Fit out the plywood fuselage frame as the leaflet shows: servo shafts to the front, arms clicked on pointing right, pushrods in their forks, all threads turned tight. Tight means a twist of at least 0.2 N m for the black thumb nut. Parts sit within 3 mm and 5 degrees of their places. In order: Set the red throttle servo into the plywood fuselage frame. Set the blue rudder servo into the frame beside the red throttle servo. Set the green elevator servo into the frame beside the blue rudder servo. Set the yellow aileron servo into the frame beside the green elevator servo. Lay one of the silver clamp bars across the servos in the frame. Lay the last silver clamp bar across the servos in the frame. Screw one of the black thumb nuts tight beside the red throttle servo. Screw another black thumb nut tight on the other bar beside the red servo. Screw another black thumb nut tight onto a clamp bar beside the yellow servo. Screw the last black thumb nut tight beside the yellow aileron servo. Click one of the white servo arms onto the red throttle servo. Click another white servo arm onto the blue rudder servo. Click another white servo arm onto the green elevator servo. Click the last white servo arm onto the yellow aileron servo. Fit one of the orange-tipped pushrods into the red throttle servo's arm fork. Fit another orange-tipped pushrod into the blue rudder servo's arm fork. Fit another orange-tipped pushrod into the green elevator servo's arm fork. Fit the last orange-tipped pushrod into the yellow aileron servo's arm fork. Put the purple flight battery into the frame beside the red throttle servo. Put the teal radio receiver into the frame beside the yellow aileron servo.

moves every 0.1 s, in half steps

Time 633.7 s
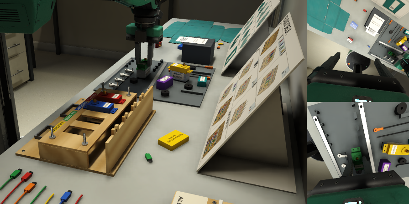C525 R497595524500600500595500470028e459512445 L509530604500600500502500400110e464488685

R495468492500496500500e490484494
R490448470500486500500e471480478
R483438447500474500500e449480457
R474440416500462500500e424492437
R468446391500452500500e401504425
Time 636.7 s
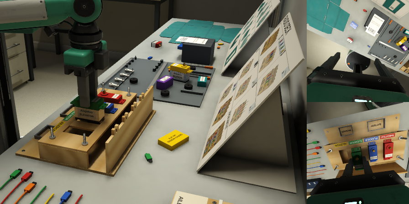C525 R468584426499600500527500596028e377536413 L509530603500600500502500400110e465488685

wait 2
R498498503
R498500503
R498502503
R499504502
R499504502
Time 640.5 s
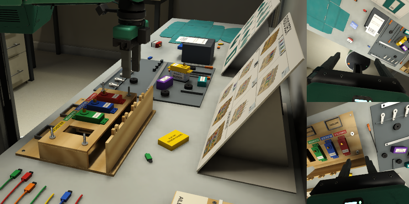C525 R492579463499600500537500593044e409519415 L509530603500600500502500400110e464488685

R568496615502508501500e624454543
R570496611500508500500e619460550
R572500612501508498500e621462563
R571504614501508498500
R569506613501508498500
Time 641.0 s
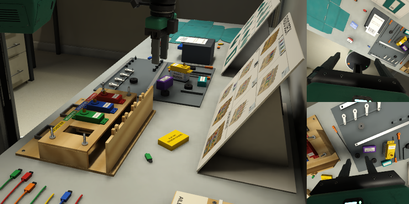C525 R511580493499600500544501590044e440509429 L510530603500600500502500400110e464488685

R567510612501508498500
R565516608501508498500
R557520594501508498500e582498581
R545524575501506498500
R527524547499504497500
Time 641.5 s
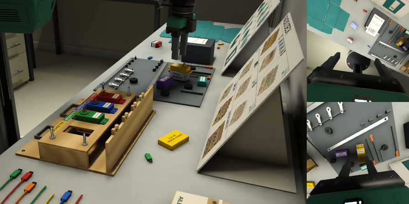C525 R525586517499600500549500587044e463508450 L510530604500600500502500400110e464488685

R513522525
R505512508
hold
hold
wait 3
R498500499
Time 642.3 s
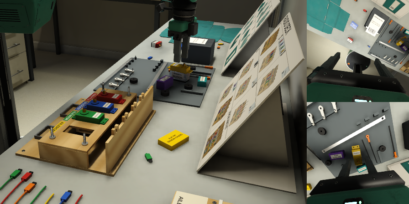C525 R527588519500600500550500587044e466509453 L509530604500600500502500400110e464488685

hold
hold
hold
R498506499
R497514498
R497522498
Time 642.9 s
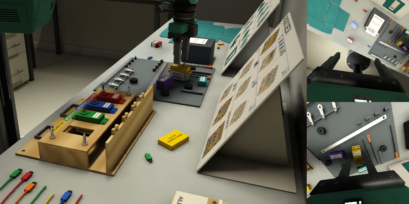C525 R527590518500600500550500587044e466510453 L509530604500600500502500400110e464488685

R497524501
R499520502
R499514502
R497508501
R497506501
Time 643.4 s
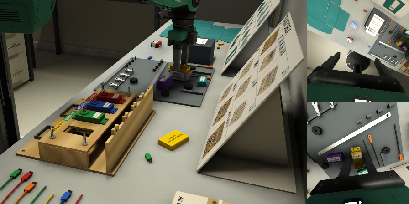C525 R527595518500600500550500587044e467512453 L510530604500600500502500400110e464488685

hold
hold
R499496502500500500460
R499496502500500500460
R497498501500500500464
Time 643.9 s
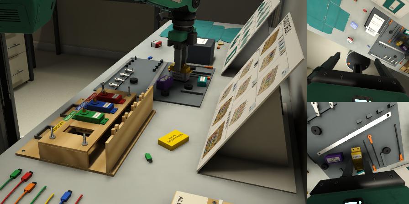C525 R527596518500600500550500587028e467513453 L509530604500600500502500400110e464488685

hold
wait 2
R497484498500502500500
R494470494500506500500
R486454477500518500500
R472446454500534500500
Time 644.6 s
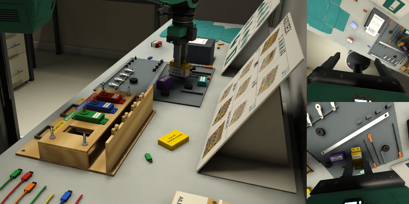C525 R525591516500600500555500584028e464511451 L510530604499600500502500400110e464488685

R457442429500554500500e443472444
R445450410500570500500e428476434
R441460398502580501500e414490426
R437468393502584501500e407504426
R435474392499586502500e406510432
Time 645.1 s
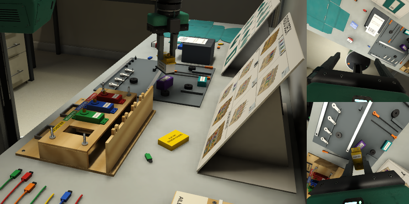C525 R512579493500600501593500536028e444506432 L509530603500600500502500400110e464488685

R433480391499586502500e403514440
R432482392499586502500
R432484392499586502500
R433488391499588502500
R432492390499588502500
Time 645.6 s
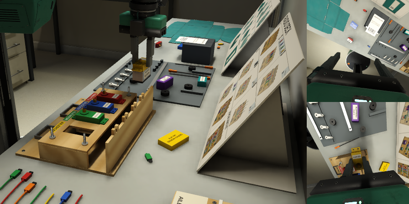C525 R495575464500600501591501459028e415515417 L509530603500600500502500400110e464488685

R433494391499586502500
R433494391497586501500
R432496390497588501500
R432498390497588501500
R436502390499586502500
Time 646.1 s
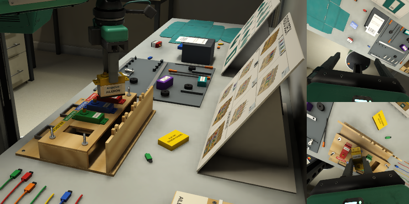C525 R478575436500600501535501406028e389530412 L509530603500600500502500400110e464488685

R439506394499582502500e433552506
R446510408497572501500
R456512426497558501500
R470518449499540502500
R483524471498524499500
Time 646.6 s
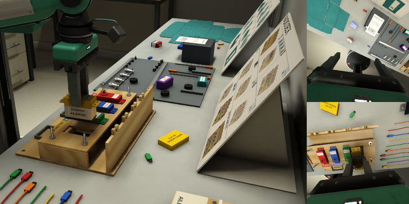C525 R465579414499600501477501403028e375540414 L509530603500600500502500400110e465488685

R491526488
R495524497
R499512502500500500500
R499502502
hold
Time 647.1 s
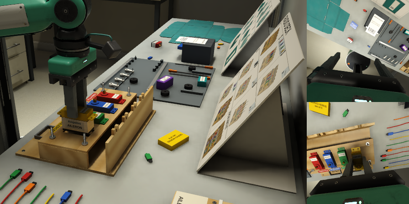C525 R465584412499600500472500404028e373541414 L509530603500600500502500400110e464488685

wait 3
R498496503
hold
R498496503
hold
hold
R498500503
R498502503
R498504503
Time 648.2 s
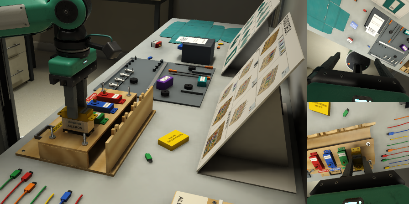C525 R464585413499600500472500404028e373541414 L509530603500600500502500400110e464488685

R498504503e507504500
R499504502
R499502502
hold
hold
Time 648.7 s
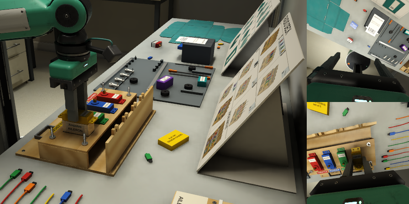C525 R465586413499600500472500404028e373542414 L509530603500600500502500400110e464488685

hold
R497510501
R497522501
R497528501
R498524503
